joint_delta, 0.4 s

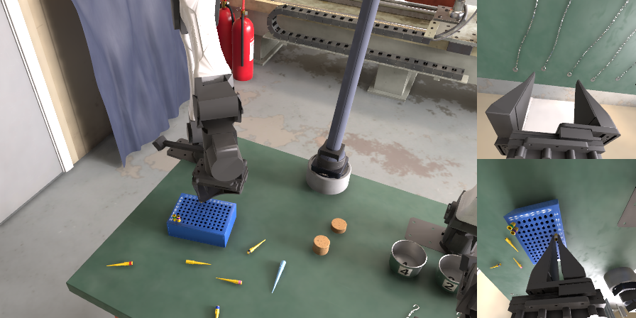R joints 40 -12 129 62 89 -62, 231 -204 59, 0 2 -100, -98 -21 0, 6. L joints 1 26 73 82 91 -1, 398 296 120, -2 2 -100, 4 100 2, 75. Camera 767 165 730, -67 -35 -66, -46 89 0

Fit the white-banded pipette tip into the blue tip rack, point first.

R500496478529500501499
